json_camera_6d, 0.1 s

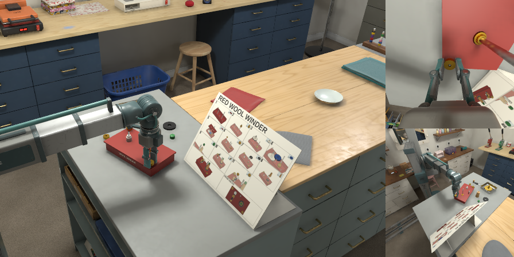R -154 119 1466, -4 83 56, 55 -45 71, 24. Base. Camera 986, 4 -83 -56
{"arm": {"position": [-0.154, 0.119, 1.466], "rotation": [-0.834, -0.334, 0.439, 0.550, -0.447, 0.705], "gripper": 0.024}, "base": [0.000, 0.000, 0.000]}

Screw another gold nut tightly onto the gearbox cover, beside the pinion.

{"arm": {"position": [-0.154, 0.119, 1.465], "rotation": [-0.335, -0.538, 0.773, 0.941, -0.157, 0.299], "gripper": 0.015}, "base": [0.000, 0.000, 0.000]}
